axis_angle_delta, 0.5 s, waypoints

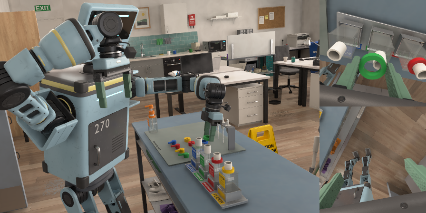R 361 -269 1335, 0 0 -100, 0 -100 0, 110. L 455 226 1040, -14 -13 -98, 71 -71 -1, 45. Base. Camera 886 -922 1515, -49 84 -25, 87 48 -9

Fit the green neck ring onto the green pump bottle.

right position: 0.0 0.0 0.0
left position: 0.1 -2.1 -1.1; rotation: -0.79 0.61 -0.10 1.1; gripper: 3.5
base: 0.0 0.0 0.0
